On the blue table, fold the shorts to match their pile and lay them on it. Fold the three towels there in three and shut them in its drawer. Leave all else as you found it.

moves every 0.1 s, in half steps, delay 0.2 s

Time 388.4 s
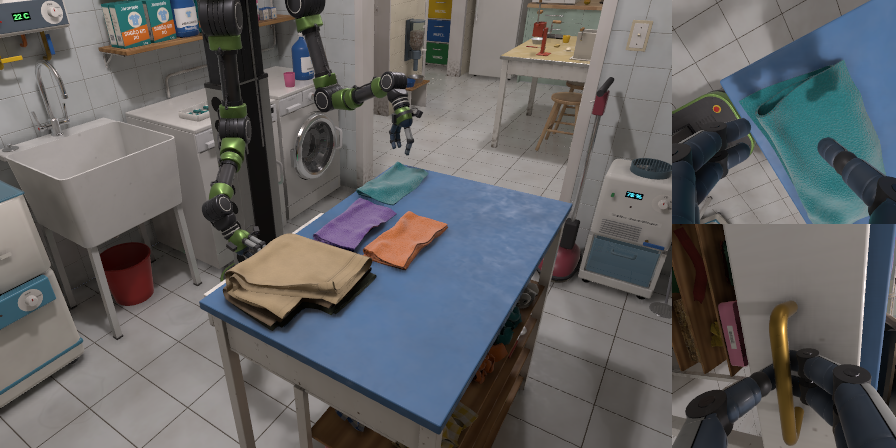C530 R439713568579529446524404483000t500496642i512500642m488500642e406642673 L556665676501600500540500408057t500538645i512464647m488464647e490638749

R450492533
R451492532
R451492531
R450492533
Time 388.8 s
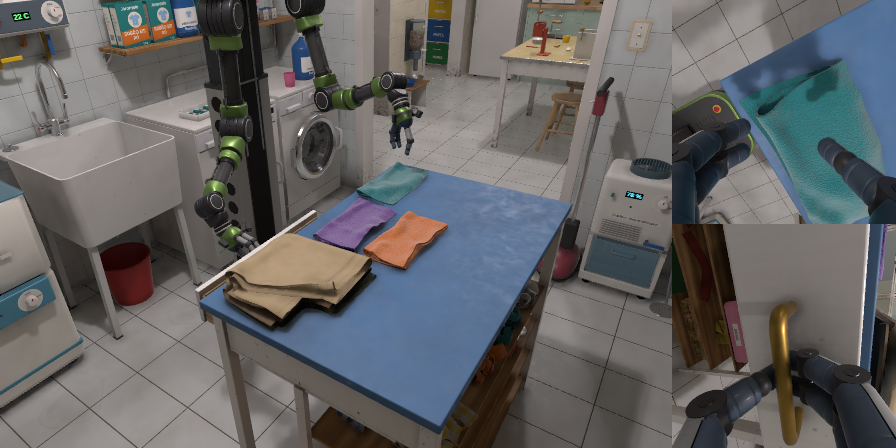C530 R432713573579529446524404483000t500496642i512500642m488500642e406642677 L556665676501600500540500408057t500538645i512464647m488464647e490638749

R450492533
R450492533
R451492531
R451494531
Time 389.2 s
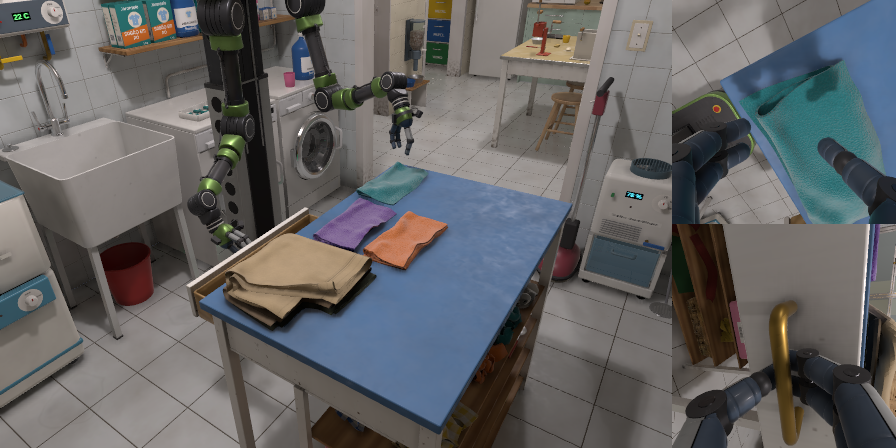C530 R425713578579529446524404483000t500496642i512500642m488500642e407642680 L556665676501600500540500408057t500538645i512464647m488464647e490638749

R455494529
R458492527
R466492521
R473492517
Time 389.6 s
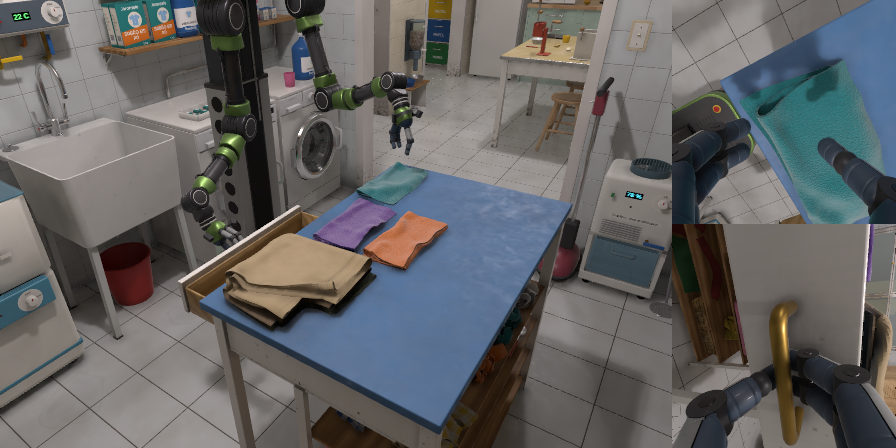C530 R417713584579529446524404483000t500496642i512500642m488500642e408642683 L556665676501600500540500408057t500538645i512464647m488464647e490638749

hold
R487492506
hold
hold
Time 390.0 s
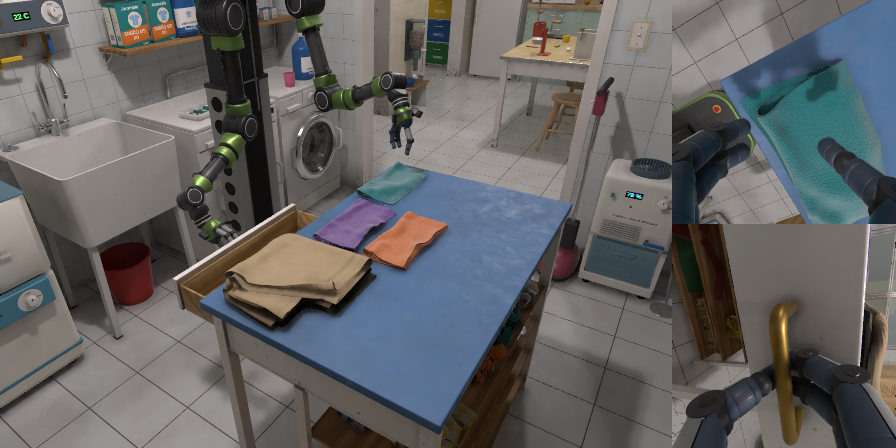C530 R413713586579529446524404483000t500496642i512500642m488500642e408642683 L556665676501600500540500408057t500538645i512464647m488464647e490638749

hold
R491492504
R487492506501500502500
R481492511
R478492513502500503500
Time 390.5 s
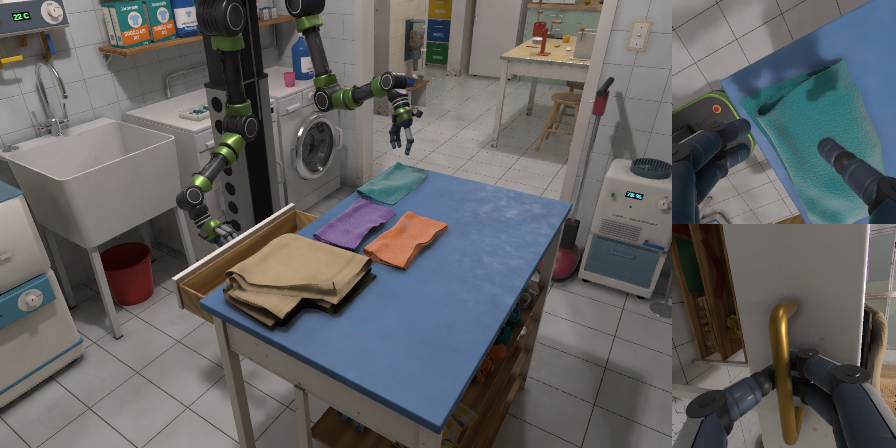C530 R413713587579529446524404483000t500496642i512500642m488500642e408642683 L556665676501600500540500408057t500538645i512464647m488464647e490638749

R473492517
R469492519501500504500
R468492520501500504500
R466492521502500506500t500524484
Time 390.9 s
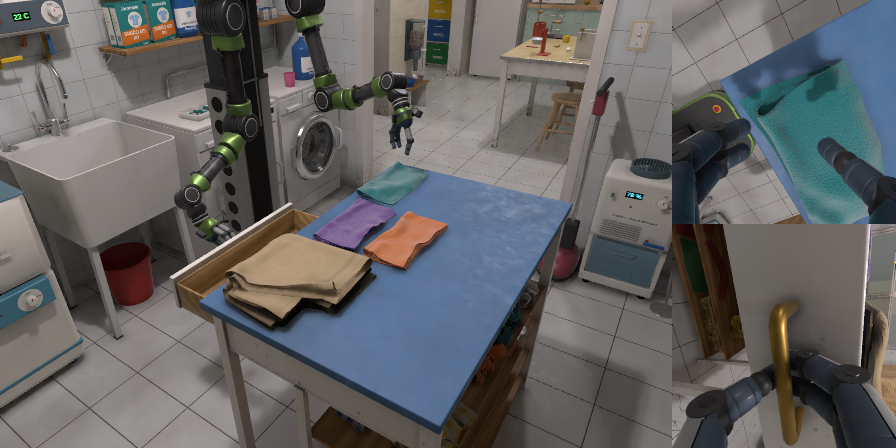C530 R410713589579531446525405482000t500496642i512500642m488500642e409642683 L556665676501600500540500408057t500538645i512464647m488464647e490638749

R466492521
R468492520503500505500
R469492519
R473492517502500503500
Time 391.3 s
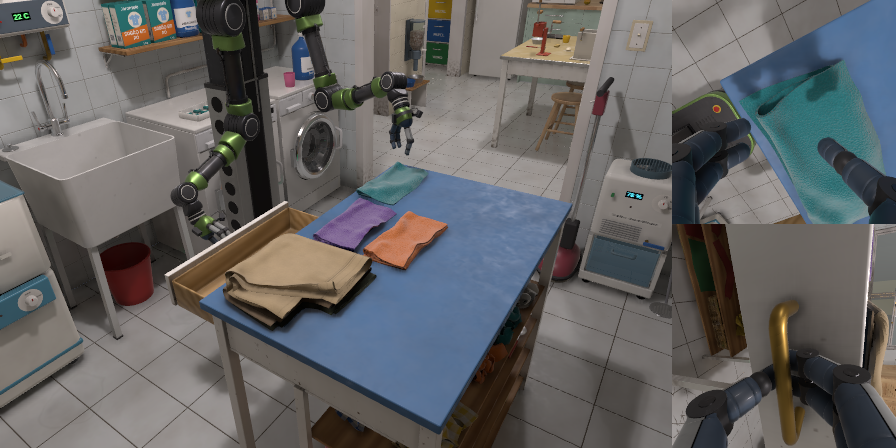C530 R406713591578533446527406481000t500496642i512500642m488500642e410642684 L556665676501600500540500408057t500538645i512464647m488464647e490638749

R476492514
R481492511
R486492508500500503500
hold
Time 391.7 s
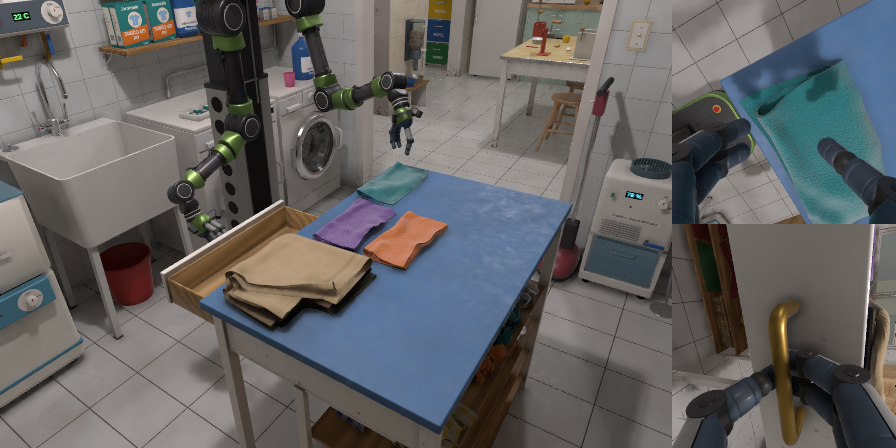C530 R402713594577535447528406480000t500496642i512500642m488500642e410642684 L556665676501600500540500408057t500538645i512464647m488464647e490638749

hold
hold
R492492503501500502500
R489492505
R484492509
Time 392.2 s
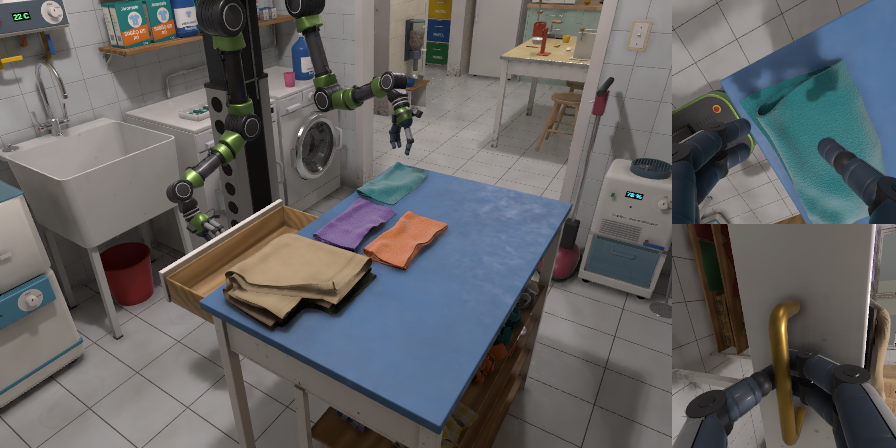C530 R401713595577535447529406480000t500496642i512500642m488500642e410642684 L556665676501600500540500408057t500538645i512464647m488464647e490638749

R479492512502500503500
R476492514
R474492516502500506500
R474492516
